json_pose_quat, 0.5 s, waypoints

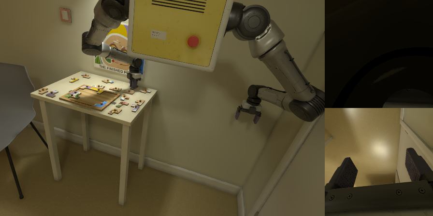R 325 -442 807, 0 0 -100, 0 -100 0, 94. L 495 302 781, 0 0 -100, -57 -83 0, 11. Base. Camera -719 -86 1340, 87 11 -49, 21 -97 14
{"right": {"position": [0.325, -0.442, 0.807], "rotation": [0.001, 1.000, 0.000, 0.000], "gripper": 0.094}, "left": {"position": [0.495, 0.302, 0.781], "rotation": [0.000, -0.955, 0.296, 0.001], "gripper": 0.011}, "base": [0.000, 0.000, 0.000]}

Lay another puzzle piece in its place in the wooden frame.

{"left": {"position": [0.492, 0.303, 0.802], "rotation": [0.000, -0.960, 0.281, 0.001], "gripper": 0.000}}
